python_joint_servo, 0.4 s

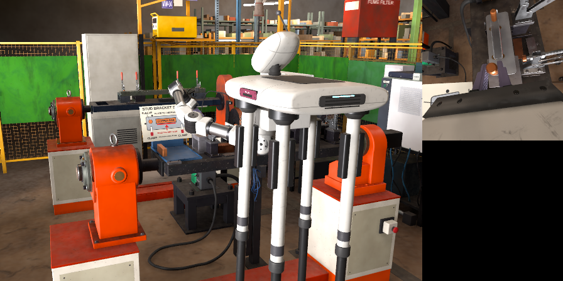R joints -47 97 67 56 56 99 65, 849 76 1187, 4 -67 -74, -100 -8 2, 21. Torso joints 684. Base. Camera -1309 882 1602, 90 -36 -24, -37 -93 0
arm.servo_j([-0.826, 1.686, 1.175, 0.975, 0.969, 1.730, 1.127])
arm.gripper.move(0.021)
torso.move(0.684)
base.move(0.000, 0.000, 0.000)

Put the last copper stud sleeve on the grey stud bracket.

arm.servo_j([-0.792, 1.632, 1.193, 0.994, 0.976, 1.774, 1.241])
arm.gripper.move(0.001)
